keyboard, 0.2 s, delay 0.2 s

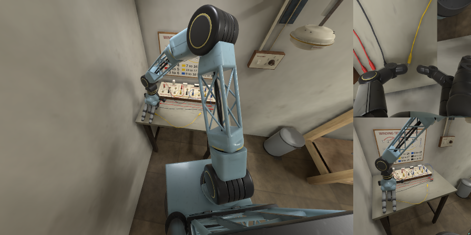R -173 727 597, -3 100 -7, -37 -7 -93, 20, tips 0 -23 158, 30 122 160, 0 21 160, -30 125 157. Base. Camera 786, 0 81 59, 100 0 0

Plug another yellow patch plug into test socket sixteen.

> f25 e3 x6
